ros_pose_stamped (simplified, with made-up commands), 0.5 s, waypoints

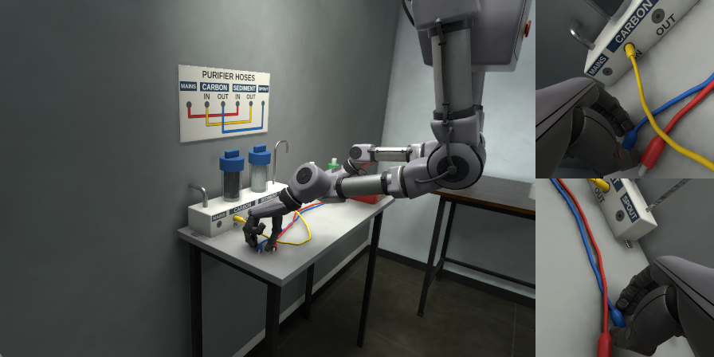R 412 -205 16, 18 -20 -96, 88 48 6, 23, tips 14 26 124, 22 64 126, 5 64 125, -11 40 66, -27 38 59. L 362 274 16, 0 27 -96, -98 -21 -6, 24, tips 14 -25 125, 22 -64 126, 5 -65 125, -11 -40 66, -27 -38 60. Base. Camera -129 897 421, 58 -76 -27, -79 -62 4
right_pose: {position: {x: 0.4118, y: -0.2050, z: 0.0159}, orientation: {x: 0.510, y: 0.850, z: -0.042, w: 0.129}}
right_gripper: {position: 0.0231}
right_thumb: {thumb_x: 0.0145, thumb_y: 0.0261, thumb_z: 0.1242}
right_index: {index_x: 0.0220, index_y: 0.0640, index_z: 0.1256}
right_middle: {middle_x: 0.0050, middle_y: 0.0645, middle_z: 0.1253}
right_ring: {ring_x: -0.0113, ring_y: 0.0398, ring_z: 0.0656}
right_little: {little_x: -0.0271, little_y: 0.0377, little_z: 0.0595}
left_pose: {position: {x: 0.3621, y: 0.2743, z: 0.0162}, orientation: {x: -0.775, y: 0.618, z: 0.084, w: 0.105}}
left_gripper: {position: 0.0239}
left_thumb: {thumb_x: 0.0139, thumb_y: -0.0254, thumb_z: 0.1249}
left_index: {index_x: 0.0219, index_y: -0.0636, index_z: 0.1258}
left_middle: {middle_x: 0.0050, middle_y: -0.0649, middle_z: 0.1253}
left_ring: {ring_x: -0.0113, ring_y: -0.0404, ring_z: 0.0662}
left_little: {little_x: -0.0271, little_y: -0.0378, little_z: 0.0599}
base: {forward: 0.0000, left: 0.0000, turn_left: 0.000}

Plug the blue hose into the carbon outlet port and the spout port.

right_pose: {position: {x: 0.4118, y: -0.2043, z: 0.0142}, orientation: {x: 0.510, y: 0.850, z: -0.040, w: 0.130}}
right_gripper: {position: 0.0109}
right_thumb: {thumb_x: 0.0157, thumb_y: 0.0365, thumb_z: 0.1221}
right_index: {index_x: 0.0213, index_y: 0.0573, index_z: 0.1242}
right_middle: {middle_x: 0.0050, middle_y: 0.0572, middle_z: 0.1239}
right_ring: {ring_x: -0.0116, ring_y: 0.0405, ring_z: 0.0653}
right_little: {little_x: -0.0274, little_y: 0.0378, little_z: 0.0589}
left_pose: {position: {x: 0.3619, y: 0.2750, z: 0.0136}, orientation: {x: -0.775, y: 0.618, z: 0.082, w: 0.106}}
left_gripper: {position: 0.0000}
left_thumb: {thumb_x: 0.0173, thumb_y: -0.0537, thumb_z: 0.1161}
left_index: {index_x: 0.0206, index_y: -0.0485, index_z: 0.1212}
left_middle: {middle_x: 0.0050, middle_y: -0.0513, middle_z: 0.1205}
left_ring: {ring_x: -0.0113, ring_y: -0.0404, ring_z: 0.0636}
left_little: {little_x: -0.0271, little_y: -0.0378, little_z: 0.0579}
base: {forward: 0.0000, left: 0.0002, turn_left: 0.000}
